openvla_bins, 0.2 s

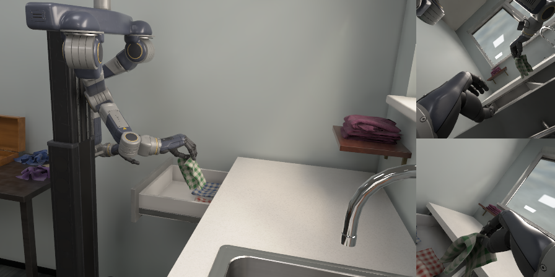R -63 65 1355, 63 63 45, 68 -73 8, 0, tips 17 38 124, 22 53 126, 4 51 125, -13 47 122, -28 49 109. L -304 83 1631, 82 56 -11, -49 80 35, 41, tips 15 -19 124, 21 -75 125, 4 -75 125, -13 -76 122, -27 -77 109. Base. Camera 1442, 5 -97 -25

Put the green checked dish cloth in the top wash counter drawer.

120 127 133 129 109 124 0 128 128 128 128 128 128 128 128 128 128 128 128 128 128 128 128 128 128 128 128 128 110 128 128 128 128 128 128 128 128 128 128 128 128 128 128 128 128 128 128
